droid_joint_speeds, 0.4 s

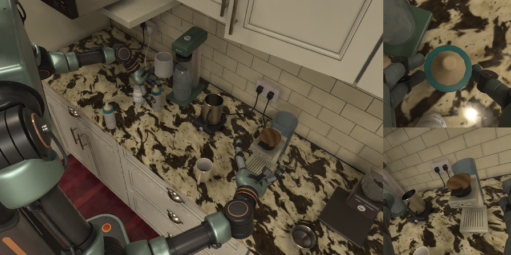R joints 7 28 86 99 -45 36, 628 -263 1105, 74 65 -18, 57 -75 -33, 126, tips 0 -75 146, 12 74 147, -12 74 147. L joints 1 26 83 54 -60 38, 525 319 895, 45 -38 -81, -65 -76 0, 53, tips 0 36 145, 12 -35 147, -12 -35 147. Torso joints 880. Camera 184 -630 1830, 32 57 -75, 90 -44 5

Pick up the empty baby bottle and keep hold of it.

[0.00, 0.00, 0.00, 0.00, 0.00, 0.00, 0.00, 0.000, 0.000, 0.000, 0.000, 0.000, 0.000, 0.000, 0.000, 0.000, 0.00, -0.01, -0.01, 0.00, 0.00, -0.01, 0.69, 0.000, -0.014, 0.000, 0.000, 0.015, 0.000, 0.000, 0.015, 0.000, 0.000]
